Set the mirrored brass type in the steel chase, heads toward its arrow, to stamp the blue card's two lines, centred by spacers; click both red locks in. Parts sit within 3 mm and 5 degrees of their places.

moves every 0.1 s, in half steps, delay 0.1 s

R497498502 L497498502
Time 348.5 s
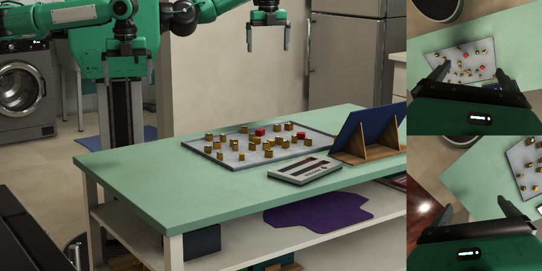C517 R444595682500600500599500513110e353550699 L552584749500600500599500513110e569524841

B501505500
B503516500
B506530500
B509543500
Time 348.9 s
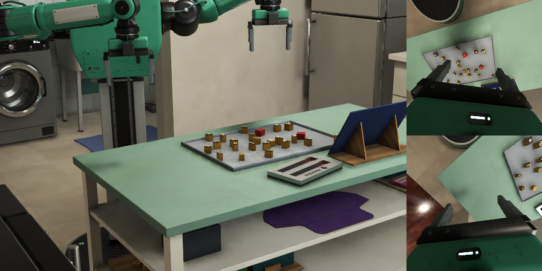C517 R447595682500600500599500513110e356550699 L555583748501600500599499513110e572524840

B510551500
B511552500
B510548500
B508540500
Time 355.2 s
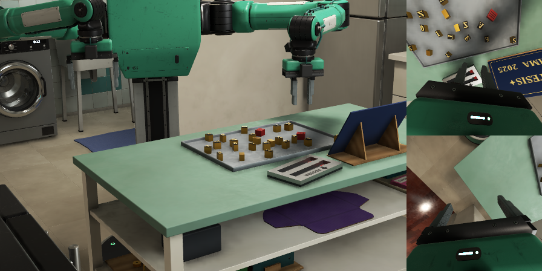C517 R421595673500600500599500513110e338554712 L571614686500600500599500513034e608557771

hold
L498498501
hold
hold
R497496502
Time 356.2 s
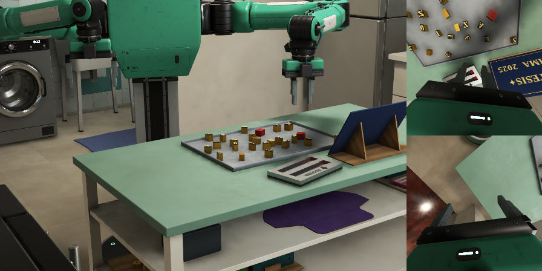C517 R421595673500600500599500513110e338553712 L571613686500600500599500513034e608557771

L475526520500538500500
L463542531500558500500
L456554538500574500500
L451560541500582500500e503518500
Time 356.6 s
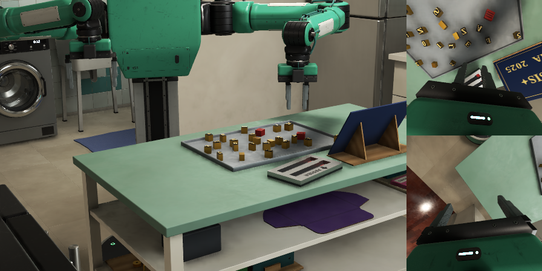C517 R421595673500600500599500513110e338553712 L566619689500600500599500486034e609559772

L448558541500582500500e499510496
L455552536500574500500
L461544532500562500500
R498498501 L469534526500548500500
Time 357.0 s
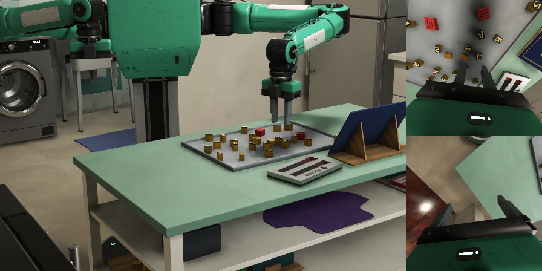C517 R421595673500600500599500513110e338554712 L556632698500600500573500432034e609562773

L477524519500536500500
L486512512500520500500
L496502505
hold
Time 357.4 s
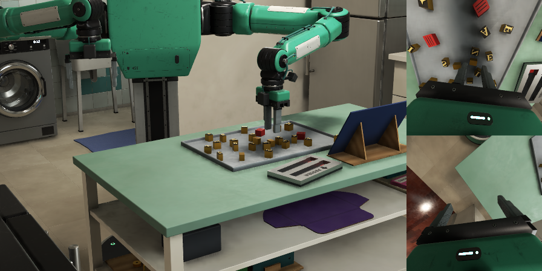C517 R421595673500600500599500513110e338554712 L551638702500600500552500414034e609564772

L500498503500500500500
L498500501
L500510503
L499522506500502500500
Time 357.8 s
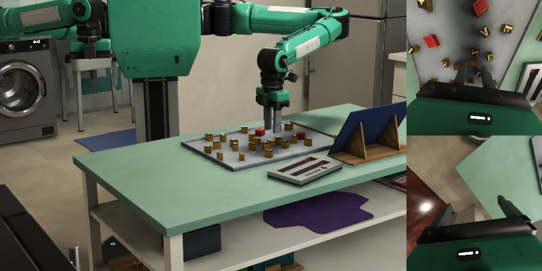C517 R421595673500600500599500513110e338554712 L551639702500600500551500414034e609564772

L499530506
L500530503
L498524501
L498516501
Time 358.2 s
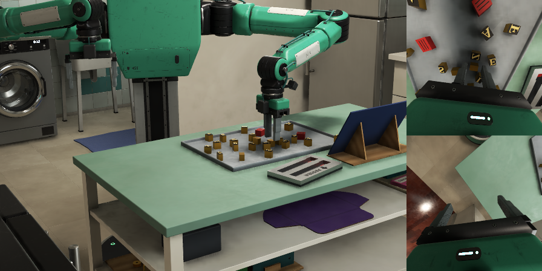C517 R421595673500600500599500513110e338554712 L551644703500600500550500414034e608567772

hold
L500500503
hold
hold
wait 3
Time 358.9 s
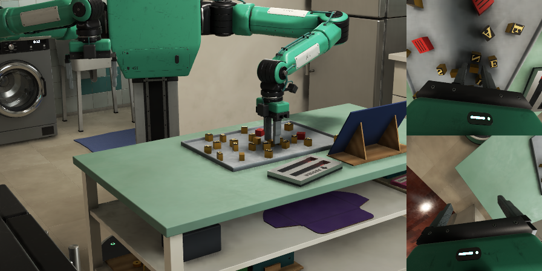C517 R421595673500600500599500513110e338554712 L551647703500600500550500414034e608568772

L500498500
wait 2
L500498503
hold
L500498503500500500466
hold
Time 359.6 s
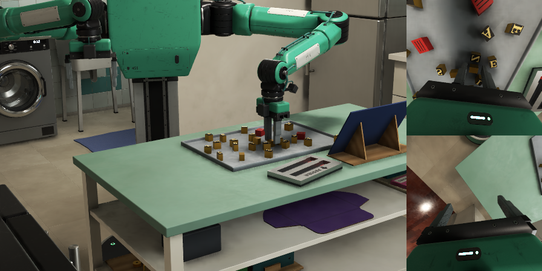C517 R421595673500600500599500513110e338554712 L551647702500600500550500414034e608568772

hold
hold
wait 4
L498486501
L499462498
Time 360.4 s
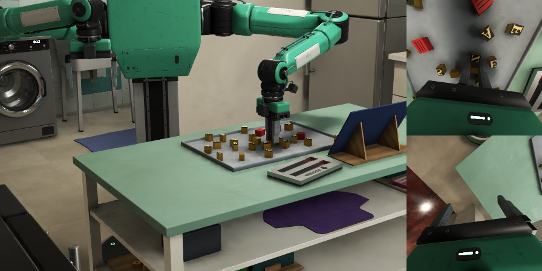C517 R421595673500600500599500513110e338554712 L551647703500600500550500414020e608568772

L501448477500498500500e495480486
L505446441497494500500e484480463
L509460408495490496500e471484437
L509478391495488496500
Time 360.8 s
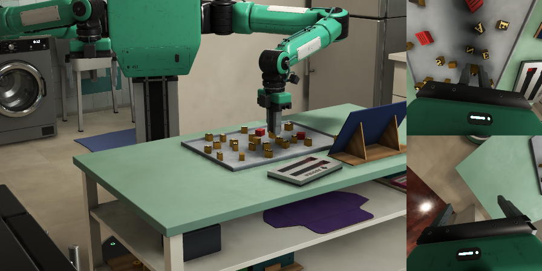C517 R421594673500600500599500513110e338553712 L552638696500600499552499415020e607564769

L511488383495488496500
L512494384492488496500
L512496384491488494500e445504424
L512498384492486496500e436502418
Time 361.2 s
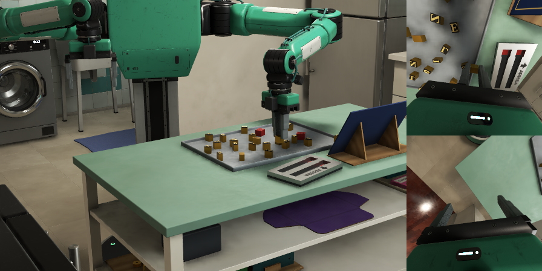C517 R421595673499600500599500513110e338554712 L554635671503600496560495420020e598564753

Re503498498 L512498387494488495500e430506420
L512500394494488495500e426514425
L510502405494490495500e424512433
L508510424495492496500e428516443
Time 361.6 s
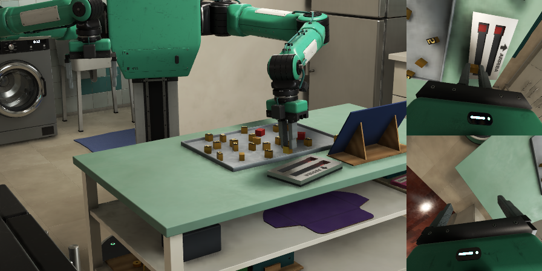C517 R421595673500600500599500513110e338553712 L557635645507600493567490426020e583565737

L506512445495494496500e440516456
L504518468e457516474
L502516486497498500500
L502510499
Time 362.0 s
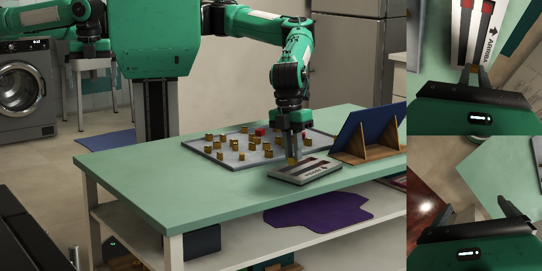C517 R420595673500600500599500513110e338553712 L559638632510599491570487430020e572567728

hold
hold
hold
L502504496
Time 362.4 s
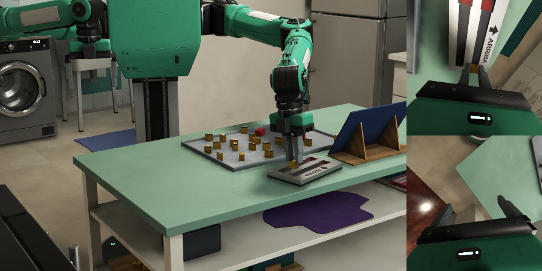C517 R420595673500600500599500513110e338553712 L559640632510599490570487430020e571568728

L504512492499502498500
L504518495
L503516500
L500510503
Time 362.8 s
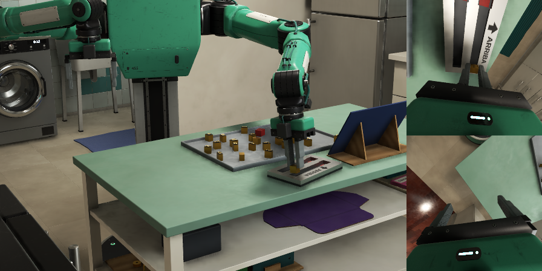C517 R420595673500600500599500513110e338553712 L560643630510599490570486430020e569570727

L498504504
L498500504
L498500504501500502500
L500502503506500505500
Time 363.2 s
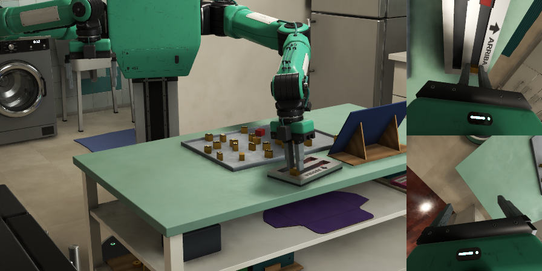C517 R420595673500600500599500513110e338553712 L559644630510599490570486430020e569571727

L500504503510500510500
L500506500512500514500
L500508500511500512500
L496506501507500507500
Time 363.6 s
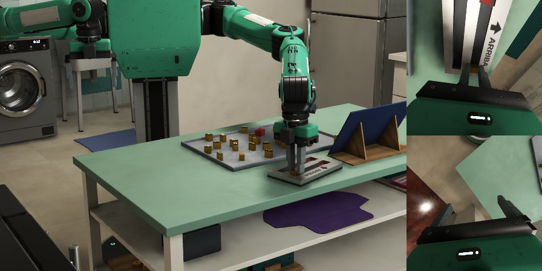C517 R421595673500600500599500513110e338553712 L560646630502600498570497429020e564573724

L496502501
L494500499
L494500499
hold
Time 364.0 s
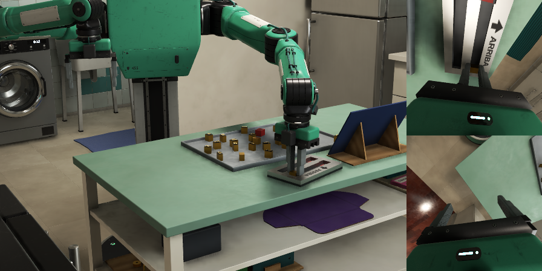C517 R421595673500600500599500513110e338553712 L559647630500600501570500429020e558574721

hold
L494502499498500501514
hold
hold
hold
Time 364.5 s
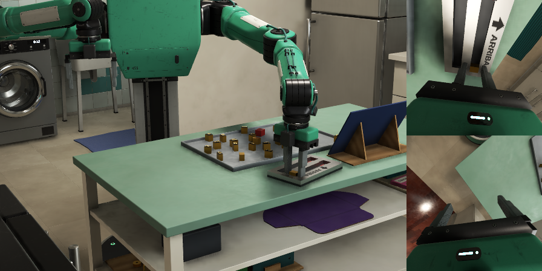C517 R420595673500600500599500513110e338553712 L559647629500600501570501429034e557575721

hold
L501496504
L499482506
L499458508
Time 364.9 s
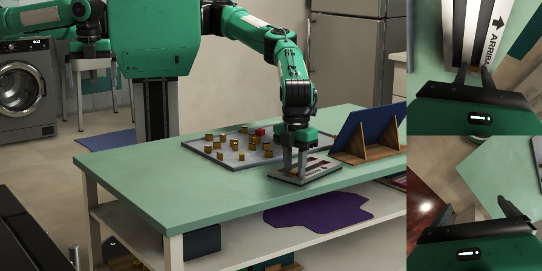C517 R420595673500600500599500513110e338553712 L558647629500600500570500429034e558575721

L489446522499502498500
L473452548e563470531
L460462569500504500500e572472545
L450474589501506502500e571480546
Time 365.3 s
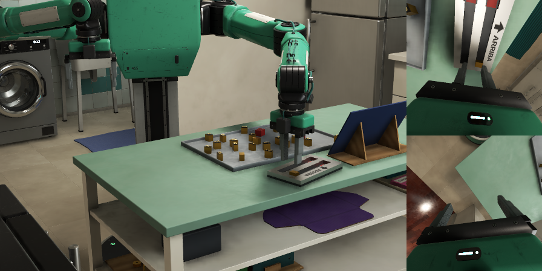C517 R420595673500600500599500513110e338553712 L555638633501600500570499428034e568569726

L439486601501506502500
L435498606503506500500
L433498607502508499500
L432502608501508502500e534498535
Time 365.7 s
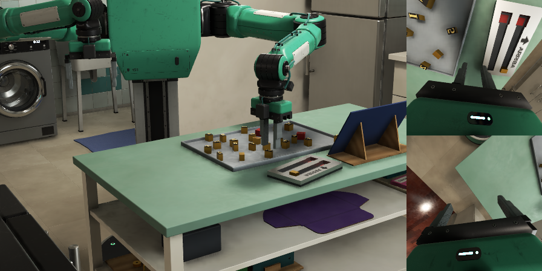C517 R420595673500600500599500513110e338554712 L543634654500600499566499425034e584565737

L433502607501506502500e527496528
L435502606503506500500e519498521
L433504607503506500500e513508515
L432500606501506502500e512500514
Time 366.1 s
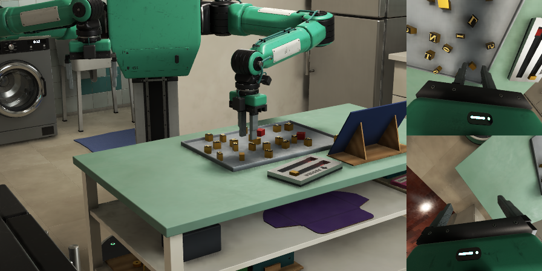C517 R420595673500600500599500513110e338553712 L529635677500600499562499422034e591565745

L435502606500508500500
L436502603502508499500
L438502599503506500500
L445504589503504500500
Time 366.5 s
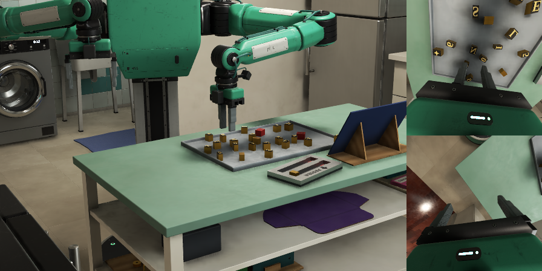C517 R420595673500600500599500513110e338553712 L514635700500600499558499419034e593565747

L452506575500504500500
L462512558500504500500
L474514540
L488508521501502502500
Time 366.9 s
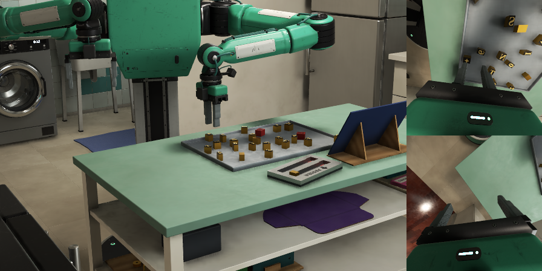C517 R420595673500600500599500513110e338553712 L504637716500600499556499417034e591568745

hold
hold
hold
L498514504e498500497
